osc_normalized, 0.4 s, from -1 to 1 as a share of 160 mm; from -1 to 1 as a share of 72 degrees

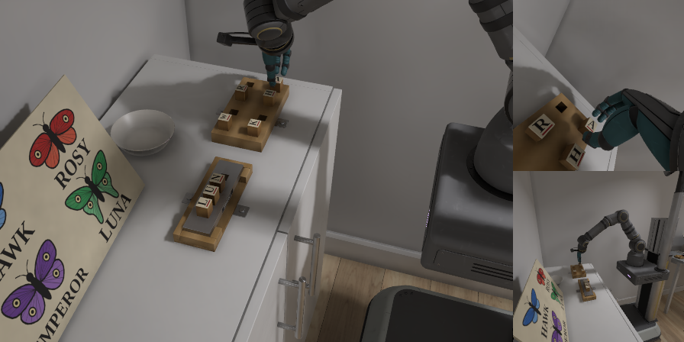R 502 -111 59, 0 0 -100, 0 -100 0, 28, tips 13 19 104, 18 60 105, 3 60 106. Base. Camera 229 804 728, 23 -68 -70, -95 -32 -1

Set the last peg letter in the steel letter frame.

[0.004, -0.004, -0.074, 0.000, 0.000, 0.000, 0.64, 0.000, 0.046, 0.004, 0.000, -0.048, 0.000, 0.000, -0.059, 0.001, 0.000, 0.000, 0.000]
